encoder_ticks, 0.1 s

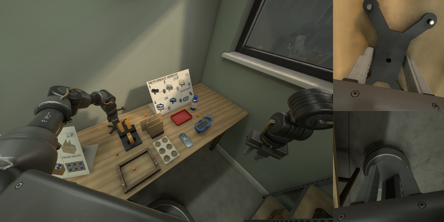R joints 111 43 -118 129 -71 3 12, 420 -290 241, 0 0 -100, -34 -94 0, 31. L joints 78 42 -122 54 -51 15 -118, 558 515 17, 0 0 -100, -73 -68 0, 49. Torso joints 828. Base. Camera 129 20 726, 68 17 -71, 24 -97 0
3306,2542,708,3514,1243,2084,2186,31,2934,2526,657,2658,1468,2216,710,49,828,0,0,2048

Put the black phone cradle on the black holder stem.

3306,2542,708,3513,1243,2085,2186,31,2933,2525,657,2655,1468,2218,710,15,828,0,0,2048
